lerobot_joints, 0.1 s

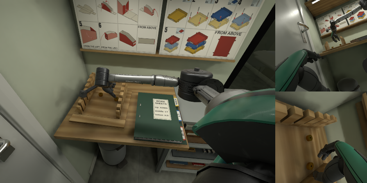R joints 69 45 -76 92 -151 81 -131, 585 -276 901, -5 -41 -91, 99 -12 -1, 38, tips 15 20 125, 23 74 126, 6 74 125, -10 40 66, -21 39 60. L joints -48 14 15 105 134 -62 -110, 218 199 780, 44 -68 -59, -62 25 -75, 96, tips 15 12 123, 21 -106 124, 4 -106 125, -13 -107 122, -28 -104 102. Torso joints 289. Base. Head -38 36. Camera 104 -53 1353, 59 -49 -64, -61 -79 5
{"right_j1.pos": 69.2, "right_j2.pos": 45.3, "right_j3.pos": -76.5, "right_j4.pos": 91.9, "right_j5.pos": -150.8, "right_j6.pos": 80.6, "right_j7.pos": -131.0, "right_grip.pos": 40, "right_thumb_x.pos": 15.2, "right_thumb_y.pos": 20.2, "right_thumb_z.pos": 124.7, "right_index_x.pos": 23.4, "right_index_y.pos": 73.6, "right_index_z.pos": 125.6, "right_middle_x.pos": 6.4, "right_middle_y.pos": 73.7, "right_middle_z.pos": 125.5, "right_ring_x.pos": -9.7, "right_ring_y.pos": 40.0, "right_ring_z.pos": 65.8, "right_little_x.pos": -21.4, "right_little_y.pos": 38.9, "right_little_z.pos": 59.7, "left_j1.pos": -47.8, "left_j2.pos": 13.9, "left_j3.pos": 15.2, "left_j4.pos": 105.0, "left_j5.pos": 133.5, "left_j6.pos": -61.7, "left_j7.pos": -109.8, "left_grip.pos": 100, "left_thumb_x.pos": 15.0, "left_thumb_y.pos": 12.0, "left_thumb_z.pos": 123.1, "left_index_x.pos": 21.1, "left_index_y.pos": -105.7, "left_index_z.pos": 124.2, "left_middle_x.pos": 4.0, "left_middle_y.pos": -106.2, "left_middle_z.pos": 125.3, "left_ring_x.pos": -12.5, "left_ring_y.pos": -106.9, "left_ring_z.pos": 121.5, "left_little_x.pos": -28.1, "left_little_y.pos": -104.4, "left_little_z.pos": 102.2, "t1.pos": 288.6, "forward.pos": 0.0, "left.pos": 0.0, "turn_left.pos": 0.0, "pan.pos": -37.8, "tilt.pos": 36.5}

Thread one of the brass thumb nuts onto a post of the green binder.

{"right_j1.pos": 66.9, "right_j2.pos": 45.2, "right_j3.pos": -77.8, "right_j4.pos": 89.0, "right_j5.pos": -153.0, "right_j6.pos": 75.1, "right_j7.pos": -130.1, "right_grip.pos": 40, "right_thumb_x.pos": 15.4, "right_thumb_y.pos": 20.6, "right_thumb_z.pos": 124.7, "right_index_x.pos": 23.5, "right_index_y.pos": 73.0, "right_index_z.pos": 125.6, "right_middle_x.pos": 6.3, "right_middle_y.pos": 73.2, "right_middle_z.pos": 125.5, "right_ring_x.pos": -9.7, "right_ring_y.pos": 39.9, "right_ring_z.pos": 65.8, "right_little_x.pos": -21.3, "right_little_y.pos": 39.0, "right_little_z.pos": 59.0, "left_j1.pos": -47.8, "left_j2.pos": 13.9, "left_j3.pos": 15.2, "left_j4.pos": 105.0, "left_j5.pos": 133.5, "left_j6.pos": -61.7, "left_j7.pos": -109.8, "left_grip.pos": 100, "left_thumb_x.pos": 15.0, "left_thumb_y.pos": 12.0, "left_thumb_z.pos": 123.1, "left_index_x.pos": 21.1, "left_index_y.pos": -105.6, "left_index_z.pos": 124.2, "left_middle_x.pos": 4.0, "left_middle_y.pos": -106.2, "left_middle_z.pos": 125.3, "left_ring_x.pos": -12.6, "left_ring_y.pos": -106.9, "left_ring_z.pos": 121.5, "left_little_x.pos": -28.2, "left_little_y.pos": -104.4, "left_little_z.pos": 102.2, "t1.pos": 288.6, "forward.pos": -0.1, "left.pos": -0.1, "turn_left.pos": 0.0, "pan.pos": -37.7, "tilt.pos": 36.5}
